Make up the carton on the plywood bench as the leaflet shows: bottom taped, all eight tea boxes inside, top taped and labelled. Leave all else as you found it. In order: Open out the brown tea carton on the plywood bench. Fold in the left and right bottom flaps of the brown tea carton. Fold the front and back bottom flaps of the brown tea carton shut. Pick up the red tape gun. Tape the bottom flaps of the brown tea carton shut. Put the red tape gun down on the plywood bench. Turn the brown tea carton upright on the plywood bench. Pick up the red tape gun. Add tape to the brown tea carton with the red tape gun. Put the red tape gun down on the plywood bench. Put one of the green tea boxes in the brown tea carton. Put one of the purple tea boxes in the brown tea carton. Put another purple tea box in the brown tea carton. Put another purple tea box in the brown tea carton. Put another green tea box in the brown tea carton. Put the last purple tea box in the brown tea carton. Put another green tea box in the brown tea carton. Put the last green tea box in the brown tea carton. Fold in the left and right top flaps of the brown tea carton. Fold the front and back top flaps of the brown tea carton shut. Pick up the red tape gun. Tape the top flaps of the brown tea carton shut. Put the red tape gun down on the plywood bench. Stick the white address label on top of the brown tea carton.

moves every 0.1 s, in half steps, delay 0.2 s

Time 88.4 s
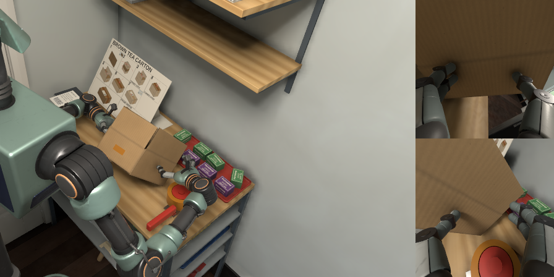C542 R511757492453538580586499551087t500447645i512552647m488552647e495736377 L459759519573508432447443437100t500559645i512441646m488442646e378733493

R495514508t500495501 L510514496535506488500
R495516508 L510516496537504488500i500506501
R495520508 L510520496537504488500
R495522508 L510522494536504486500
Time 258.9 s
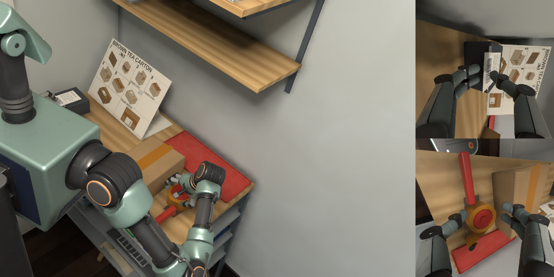C542 R517760460463587534436450558059t500461645i512538647m488538647e525725364 L374776581551543574531410531015t500516645i512484646m488484646e322725464

R499498498
Lt500496500i500504500m500504500
Lt500495500i500505500m500505500
Lt500495500m500505500
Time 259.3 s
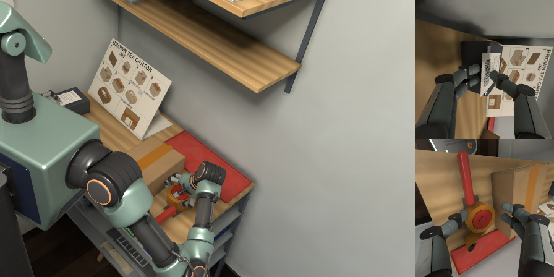C542 R517760460463586534436450558059t500461645i512538647m488538647e525724363 L375776582551544574531410531016t500517645i512484646m488484647e325726466

Lt500495500i500505500m500505500
Lt500495500i500505500m500505500
Lt500495500i500505500m500505500
Lt500495500i500505500m500505500
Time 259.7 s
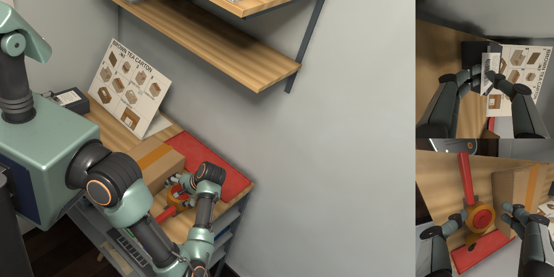C542 R517760460463586534436450558059t500461645i512538647m488538647e525724363 L375776582551544574532410531004t500511645i512490647m488490647e325726466

Lt500494497i500504498m500504498
Lt500482490i500514493m500513493
Lt500472481i500523487m500521487
Lt500470479i500524486m500523487
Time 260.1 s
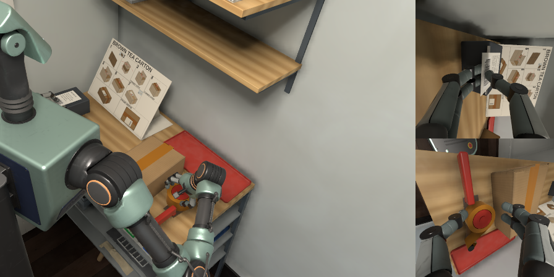C542 R517760460463586534436450558059t500461645i512538647m488538647e525724363 L375776582551543574531410531000t500508646i512492647m488493647e325726466

Li500524486m500523487
L498500496500500500500t500471480
Li500524486
hold
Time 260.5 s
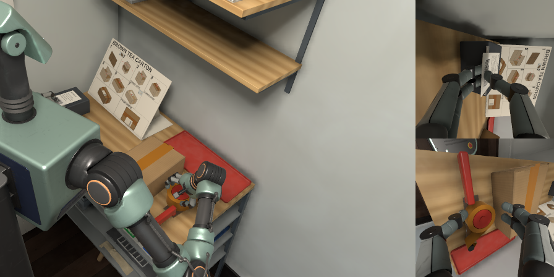C542 R517760460463586534436450558059t500461645i512538647m488538647e525724363 L375776582551543574531410531000t500506644i512494646m488495645e325726466

hold
L495500494
L490500489
L479498475498500501500
L470492462497500504500
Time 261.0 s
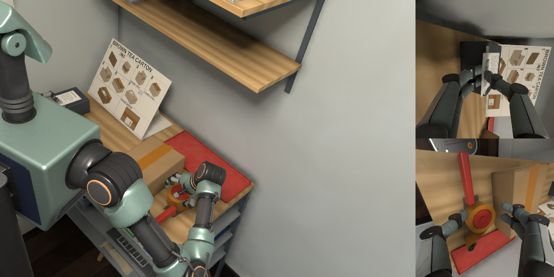C542 R517760460463586534436450558059t500461645i512538647m488538647e525724363 L375776582551543574531410531000t500506644i512494646m488495645e325726466

L478464460494502505500
L498438470491506504500
L508442485493506504500
L506474495496502502500
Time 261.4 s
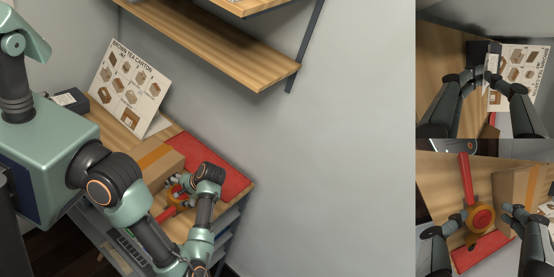C542 R516759460463586534436450558059t500461645i512538647m488538647e525724363 L371771576551547572534412533000t500506644i512494645m488495646e316721463

L504492500
Li500523487m500524486
L500496496
L514480484498508496500
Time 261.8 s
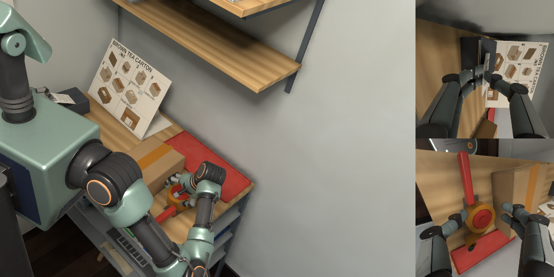C542 R517760460463586534436450558059t500461645i512538647m488538647e525724363 L372766575551549570536413535000t500505644i512494645m488495646e311714464

L540450469496520491500
L563440461496526488500
L578448463499526489500
L591460468501522493500
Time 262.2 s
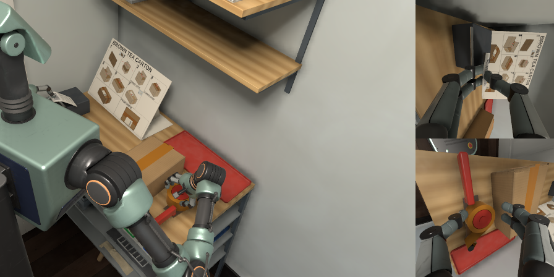C542 R517760460463586534436450558059t500461645i512538647m488538647e525724363 L376761572558549566535413534000t500505644i512494645m488495646e308710465

L598474473504516498500
L606484474506508499500
L606488474506498499500
L600490477507490501500
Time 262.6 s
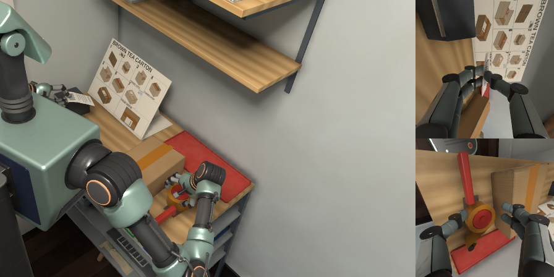C542 R517760460463587534436450558059t500461645i512538647m488538647e525724363 L398752564570545556536411527000t500505644i512494645m488495646e312715466

L597490476507482501500
L596492477506478499500
L590494479506476499500
L582494481505476502500
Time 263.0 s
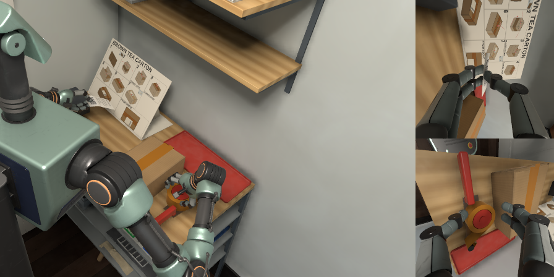C542 R517760460463587534436450558059t500461645i512538647m488538647e525724363 L420751559564542564533409526000t500505644i512494645m488495646e335735458

L555496486504482503500
hold
L499500498
hold
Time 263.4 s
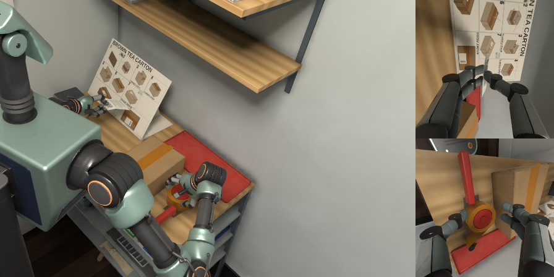C542 R517760460463586534436450558059t500461645i512538647m488538647e525724363 L435750556554540574530409528000t500505644i512494645m488495646e367745445

hold
hold
Lt500472481m500525485
L497500499
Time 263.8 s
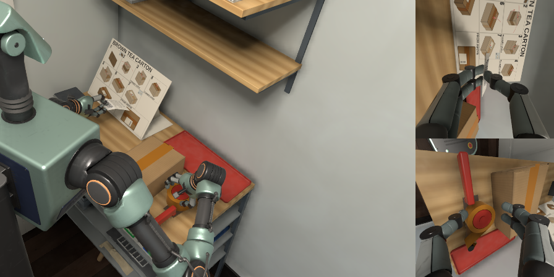C542 R517760460463586534436450558059t500461645i512538647m488538647e525724363 L435750557554540574530409528000t500505644i512494645m488495646e368745445

hold
hold
hold
hold
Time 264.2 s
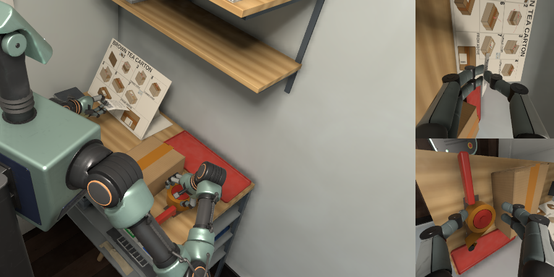C542 R517760460463586534436450558059t500461645i512538647m488538647e525724363 L435750557554540574530409528000t500505644i512494645m488495646e367745445

B499499500
B497493502
B494483505
B490471509
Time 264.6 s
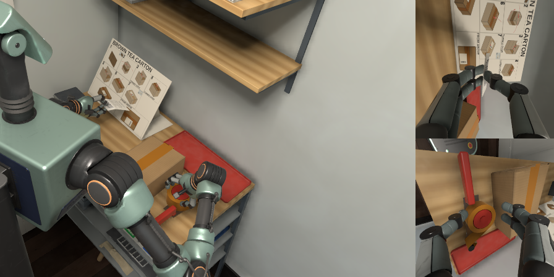C542 R517760460463586534436450558059t500461645i512538647m488538647e525724363 L435751556554540574530409528000t500505644i512494645m488495646e367745445

B486462511
B482454514
B480447516
B479442517
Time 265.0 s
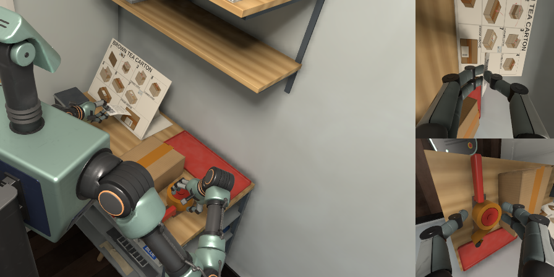C542 R524760453462587533434450556059t500461645i512538647m488538647e534724357 L440751547552540575529409529000t500505644i512494645m488495646e374745435

B478440518
B477439519
B476437519
B478439518
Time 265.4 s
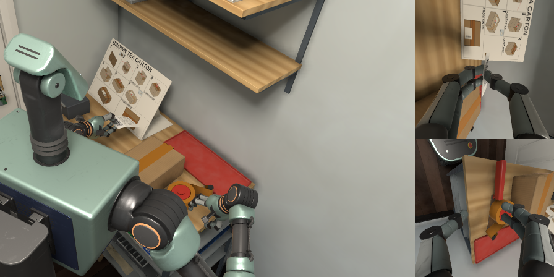C542 R540760438460586531431450553059t500461645i512538647m488538647e554724344 L451750528548540578528409530000t500505644i512494645m488495646e390745414

B479442517
B481448516
B482454514
B486462512
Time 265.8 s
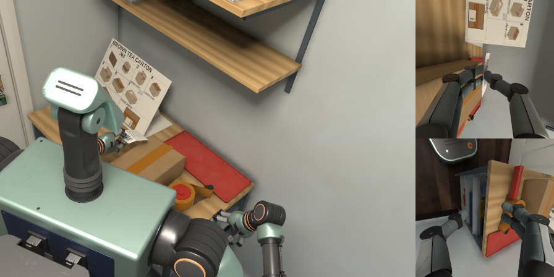C542 R558760425458586529429449549059t500461645i512538647m488538647e576724332 L463750510543540581526409531000t500505644i512494645m488495646e409745393

B489471509
B493480506
B497491503
hold
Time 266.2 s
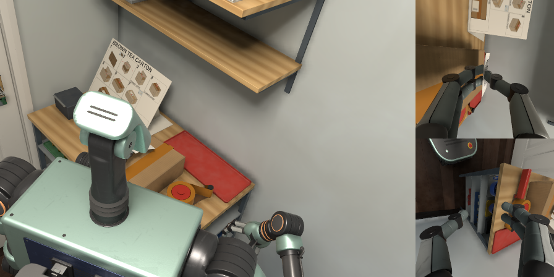C542 R568760418457586527427449546059t500461645i512538647m488538647e590725325 L470750499541540582525409532000t500505644i512494645m488495646e421745379

hold
hold
hold
Lt500473482m500525484
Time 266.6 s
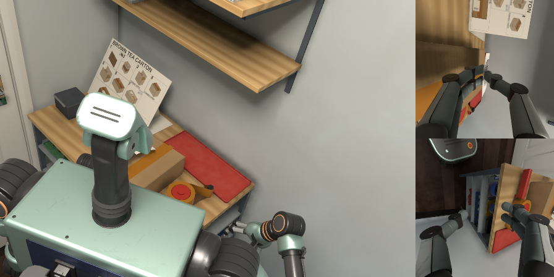C542 R568760418458586527427450546059t500461645i512538647m488538647e592725324 L470751499540540582525409533000t500505644i512494645m488495646e423745378

hold
hold
hold
hold
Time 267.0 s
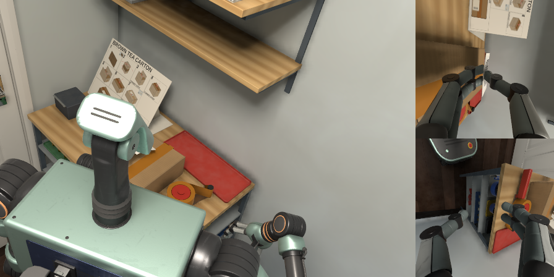C542 R568760417457586527427450546059t500461645i512538647m488538647e593724324 L471750499540540582525409532000t500506644i512494645m488495646e423745377

L497512505488500508500
L497524511476500518500
L498528515472502523500
L500528513471502521500
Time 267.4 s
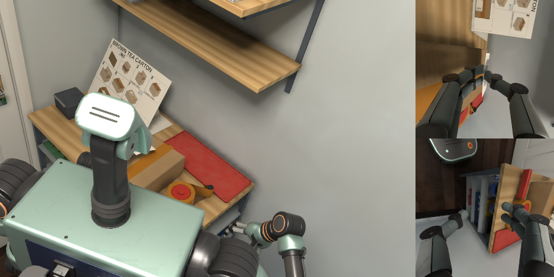C542 R568760417458586527427450546059t500461645i512538647m488538647e593724324 L470753500539547579529412538000t500506644i512494645m488495646e424745379

L501524510471500521500
L504520507471500521500
L506518506472500523500
L506518506473500523500
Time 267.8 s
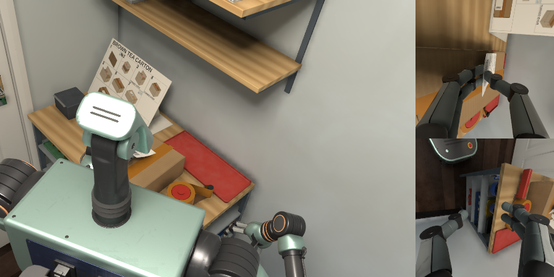C542 R568760418458586527427450546059t500461645i512538647m488538647e593724324 L471759502530568567542428555000t500506644i512494645m488495646e430744389

L503516503479500515500
L498514499488500508500
hold
Lt500479487i500517491m500520488
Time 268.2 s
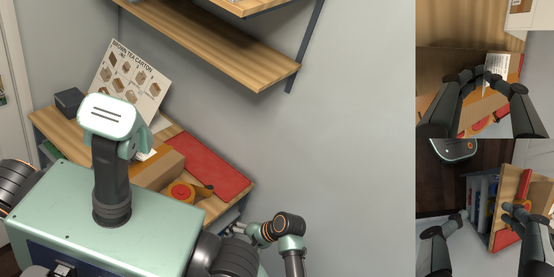C542 R568760418458586527427450546059t500461645i512538647m488538647e593724324 L472763503521581555550443565000t500506644i512494645m488495646e438740399

Lt500492497i500506498m500507497
L498502499t500501500i500499500m500499500
Lt500502500i500498500m500498500
Lt500503500i500497500m500498500
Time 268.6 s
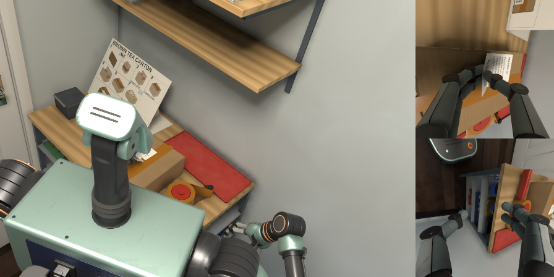C542 R568760417458586527427450546059t500461645i512538647m488538647e593724324 L471764503519582553551445566000t500506644i512494646m488494646e438740400

Lt500504500i500496500m500497500
Lt500509501i500492500m500492500
Li500491501m500490500
Li500491501m500490501
